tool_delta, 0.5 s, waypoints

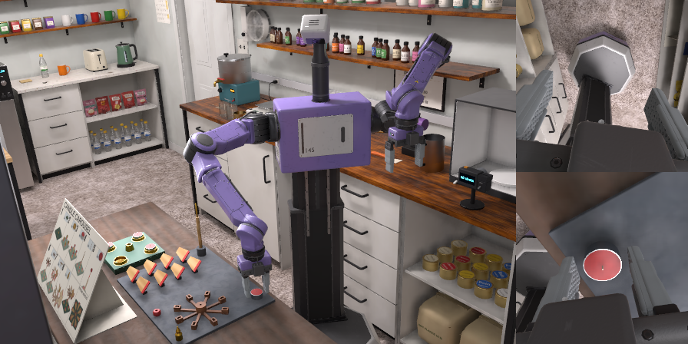R -67 953 1373, 0 100 0, -95 0 -31, 51. L 414 630 1529, 0 100 0, -94 0 -34, 94. Base. Camera 987, -2 38 93, 100 7 0

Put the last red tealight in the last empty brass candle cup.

R497504480500500500481 L500500500 B500500500
